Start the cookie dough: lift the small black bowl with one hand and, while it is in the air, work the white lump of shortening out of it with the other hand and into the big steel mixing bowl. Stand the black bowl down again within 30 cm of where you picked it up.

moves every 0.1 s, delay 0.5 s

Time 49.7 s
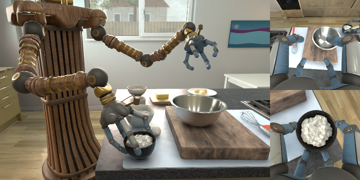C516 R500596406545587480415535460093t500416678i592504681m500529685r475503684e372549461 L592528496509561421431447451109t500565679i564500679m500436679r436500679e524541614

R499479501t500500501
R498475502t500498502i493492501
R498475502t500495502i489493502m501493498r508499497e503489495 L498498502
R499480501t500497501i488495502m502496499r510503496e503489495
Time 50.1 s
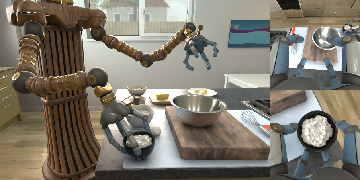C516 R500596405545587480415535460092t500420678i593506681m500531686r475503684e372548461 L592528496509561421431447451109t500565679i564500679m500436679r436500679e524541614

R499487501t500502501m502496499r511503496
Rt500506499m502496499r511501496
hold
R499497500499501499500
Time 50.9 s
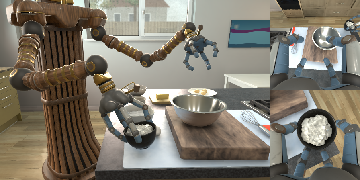C516 R500584405545587480415535460090t500417680i594503681m499526685r477498684e372544458 L592528495509561422431447451109t500565679i564500679m500436679r436500679e523541614

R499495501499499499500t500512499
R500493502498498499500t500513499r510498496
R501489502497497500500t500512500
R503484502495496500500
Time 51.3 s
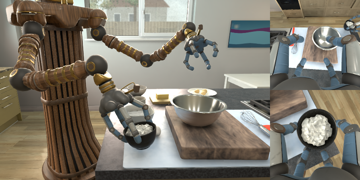C516 R500584405545587479415535461089t500418679i594503680m499526685r477498684e372544458 L592528495509561422431447451109t500565679i564500679m500436679r436500679e523541614

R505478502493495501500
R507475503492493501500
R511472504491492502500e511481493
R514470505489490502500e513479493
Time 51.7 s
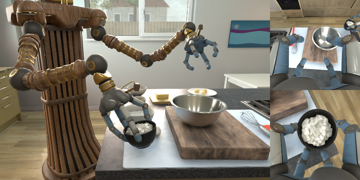C516 R500583405546586479416534459086t500420678i594505680m499526685r477499684e372544458 L592528495509561422431447451109t500565679i564500679m500436679r436500679e523541614

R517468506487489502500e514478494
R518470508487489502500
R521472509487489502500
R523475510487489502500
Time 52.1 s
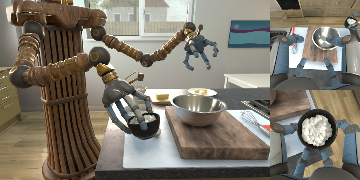C516 R503574406546585474419528448086t500421678i594505680m499526685r477499684e374540457 L592528495509561422431447451109t500565679i564500679m500436679r436500679e523541614

R524476510487489502500
R525478511488488502500e522481501
R525479510487488502500e522480501
R525481511487489502500e520483503
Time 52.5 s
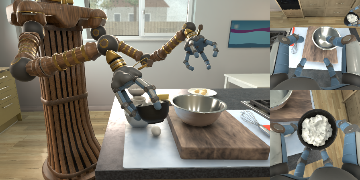C516 R511562408547582466428513432086t500421678i594505680m499526685r477499684e378531454 L592528495509561422431447451109t500565679i564500679m500436679r436500679e523541614

R526484511487489502500
R526486511487488502500
R527489512487488502500
R526491511487489501500e520489507
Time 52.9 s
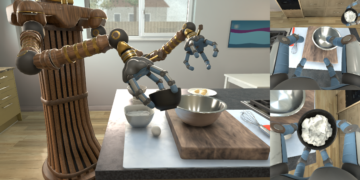C516 R523553412550577460441496419086t500420678i594505680m498526685r477499684e385524454 L592528495509561422431447451109t500565679i564500679m500436679r436500679e523541614

R527493513487488501500
R527495511487488502500
R527498513488489502500 L498499499
R527498512488489502500 L498500496499499499500
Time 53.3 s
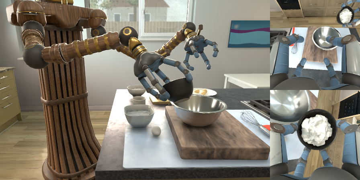C516 R535547417554571454457477413086t500420678i594505680m498526685r477498684e393517456 L592528495509561422431447451109t500565679i564500679m500436679r436500679e523541614

R527498512487488502500e522494513 L498501490497499498500
R526498511487488502500e521493513 L498502483495499496500
R524500510488488501500e520496513 L498504477493498495500
R521502509488488501500e518499512 L497506471491497494500
